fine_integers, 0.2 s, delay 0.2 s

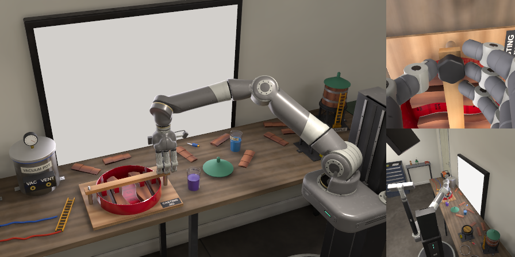R 602 -428 116, 0 0 -100, 15 99 0, 32, tips 0 -28 175, 30 23 177, 0 27 178, -30 23 176. Base. Camera 1120 1041 1226, -35 -79 -51, -92 40 1
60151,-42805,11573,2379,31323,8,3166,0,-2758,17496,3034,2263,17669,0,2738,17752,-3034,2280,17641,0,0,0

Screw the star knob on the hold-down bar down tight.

60111,-42595,11709,14688,27766,-17,1666,0,-1818,17235,3034,1898,17637,0,1941,17654,-3034,1998,17610,2,0,7
